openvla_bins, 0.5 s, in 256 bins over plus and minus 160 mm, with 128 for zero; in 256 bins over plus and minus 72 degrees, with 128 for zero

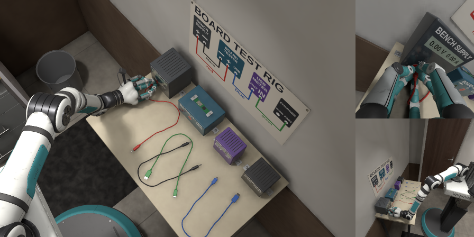R -105 -142 1505, 82 -36 43, 43 90 -6, 5, tips 0 -11 144, 13 -3 145, 6 9 145, -6 8 145, -9 -2 144. Base. Camera 1369, -1 -39 -92

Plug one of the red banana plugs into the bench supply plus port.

120 134 124 128 128 128 34 128 128 128 128 128 128 128 128 128 128 128 128 128 128 128 129 128 128
